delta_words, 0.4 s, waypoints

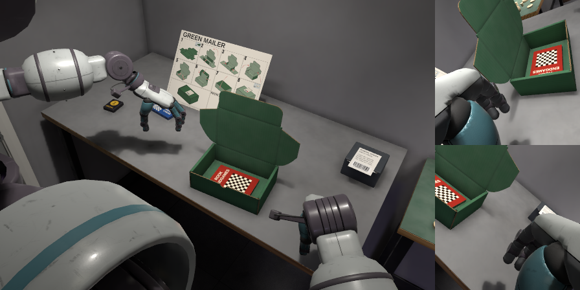R 237 759 528, 0 100 1, 36 -1 93, 60, tips 21 17 153, 30 98 154, 6 98 154. L -176 763 968, 1 100 -1, -100 1 -8, 89, tips 21 -2 154, 30 -112 155, 6 -112 155. Base. Camera 900, 1 66 75, 100 -2 0

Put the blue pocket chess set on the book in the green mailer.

R right 1 tipaway 0 open 1t500500500i500500500m500500500 L left 24 down 10 away 148 ccw 25 close 2t500498500i500501499m500500500 B500500500
